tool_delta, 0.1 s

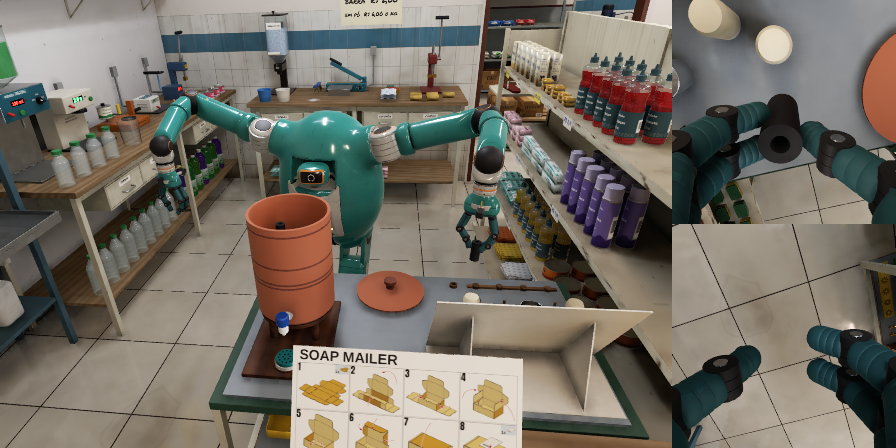R -609 686 1448, 0 100 1, 92 0 -38, 28, tips 0 -23 145, 12 22 146, -12 22 147. L 357 631 1040, -6 99 -9, -92 -1 40, 17, tips 0 17 145, 12 -17 147, -12 -16 146. Base. Camera 1666, -2 47 88, 100 4 0

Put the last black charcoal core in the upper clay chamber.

R500500500500500500501t500500500i500500500m500500500 L525548473499502507485t500495498i500505498m500503499 B500500500
